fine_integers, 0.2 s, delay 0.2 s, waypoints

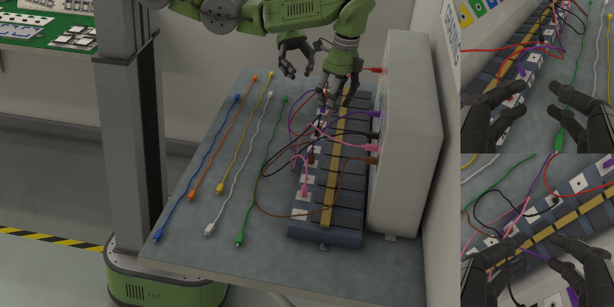R 524 -226 184, -5 2 -100, 55 84 -1, 29, tips 19 -22 147, 18 22 147, -18 22 147, -18 -22 147. L 406 71 121, 38 -72 -58, -92 -35 -16, 28, tips 18 22 147, 18 -22 147, -18 -22 146, -18 22 146. Base. Camera 535 -1454 816, -18 81 -55, 97 23 2
52410,-22572,18413,-8800,-29633,-119,2873,1875,-2238,14686,1842,2234,14667,-1842,2210,14672,-1842,-2190,14655,40578,7140,12083,19914,-14955,11544,2764,1790,2164,14684,1842,-2200,14667,-1843,-2185,14640,-1842,2164,14641,0,0,0

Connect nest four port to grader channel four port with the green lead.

50750,-28507,18137,-11240,-29148,-45,2872,1875,-2230,14688,1842,2234,14668,-1842,2065,14646,-1842,-2161,14663,39634,7215,11105,20405,-16322,9500,2868,1790,2190,14690,1842,-2193,14672,-1842,-2152,14663,-1842,2211,14628,-1,43,-1
